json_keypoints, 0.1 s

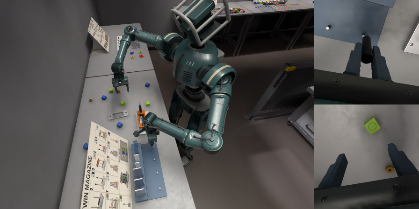R 422 -298 126, 0 0 -100, 94 -34 0, 72. L 430 166 92, 0 0 -100, -34 -94 0, 17. Base. Camera 626 581 919, -34 -58 -74, -86 51 -1
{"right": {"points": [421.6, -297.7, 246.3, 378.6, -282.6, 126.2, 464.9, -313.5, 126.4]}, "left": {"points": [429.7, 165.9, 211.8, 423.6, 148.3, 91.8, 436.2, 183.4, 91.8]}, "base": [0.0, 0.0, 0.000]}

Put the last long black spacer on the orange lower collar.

{"right": {"points": [421.8, -298.2, 246.0, 378.8, -283.1, 125.9, 465.1, -314.0, 126.1]}, "left": {"points": [425.7, 133.4, 252.8, 420.7, 119.9, 132.8, 430.5, 147.0, 132.8]}, "base": [-0.2, 0.1, 0.000]}
